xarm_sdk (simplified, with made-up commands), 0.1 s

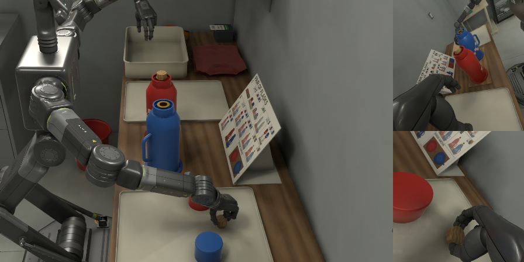R 580 -411 40, 0 0 -100, 87 50 0, 32, tips 15 24 124, 24 70 125, 7 71 125, -10 40 60, -21 40 54. L 326 405 370, 0 0 -100, -43 90 0, 76, tips 15 -1 124, 24 -92 125, 7 -93 125, -10 -40 65, -21 -39 60. Base. Camera 341 -1526 1181, 10 82 -57, 99 -10 4
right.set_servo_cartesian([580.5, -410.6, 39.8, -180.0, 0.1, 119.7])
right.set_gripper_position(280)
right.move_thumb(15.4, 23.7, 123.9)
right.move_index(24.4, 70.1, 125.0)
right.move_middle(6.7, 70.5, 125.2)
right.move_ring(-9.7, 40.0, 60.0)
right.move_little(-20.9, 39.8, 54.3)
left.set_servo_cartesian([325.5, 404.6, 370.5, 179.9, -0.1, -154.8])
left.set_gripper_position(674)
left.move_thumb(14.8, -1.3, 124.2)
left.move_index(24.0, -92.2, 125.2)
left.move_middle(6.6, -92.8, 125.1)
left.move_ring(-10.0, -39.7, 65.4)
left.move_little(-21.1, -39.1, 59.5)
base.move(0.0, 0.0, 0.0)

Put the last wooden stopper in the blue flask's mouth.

right.set_servo_cartesian([580.2, -410.0, 43.4, -180.0, 0.1, 119.7])
right.set_gripper_position(147)
right.move_thumb(17.2, 42.6, 118.9)
right.move_index(22.9, 59.7, 122.4)
right.move_middle(6.3, 60.0, 122.0)
right.move_ring(-9.7, 41.1, 57.5)
right.move_little(-20.7, 39.7, 53.6)
left.set_servo_cartesian([325.4, 404.7, 370.5, 179.9, -0.1, -154.8])
left.move_thumb(14.5, -1.2, 124.1)
left.move_index(24.1, -92.1, 125.2)
left.move_middle(6.4, -93.2, 124.9)
left.move_ring(-10.1, -39.8, 65.1)
left.move_little(-21.6, -39.1, 59.8)
